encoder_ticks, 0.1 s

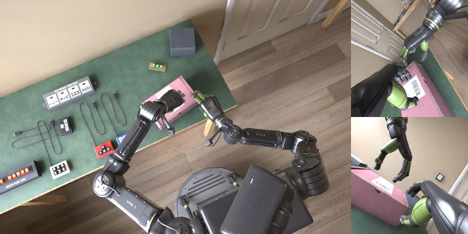R joints 18 32 -56 117 -40 -52 73, 495 -62 86, 69 15 -70, 69 14 71, 60, tips 15 9 125, 24 86 125, 7 84 125, -10 40 66, -22 39 60. L joints 66 35 -69 97 76 -59 -24, 509 49 120, 18 2 -98, -22 97 -2, 53, tips 15 -13 124, 21 -81 125, 4 -81 125, -13 -82 121, -27 -82 110. Torso joints 446. Base. Camera 146 178 1349, 25 -9 -96, -40 -91 -2
2256,2407,1410,3375,1589,1458,2880,60,15,9,125,24,86,125,7,84,125,-10,40,66,-22,39,60,2794,2446,1260,3155,2911,1376,1772,53,15,-13,124,21,-81,125,4,-81,125,-13,-82,121,-27,-82,110,446,0,0,2048

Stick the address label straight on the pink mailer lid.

2277,2471,1424,3440,1657,1438,2864,61,15,9,125,24,84,125,6,85,125,-10,40,66,-21,39,59,2804,2513,1287,3189,2968,1353,1737,60,15,-10,124,21,-84,125,4,-84,125,-13,-85,121,-27,-86,110,447,0,0,2048
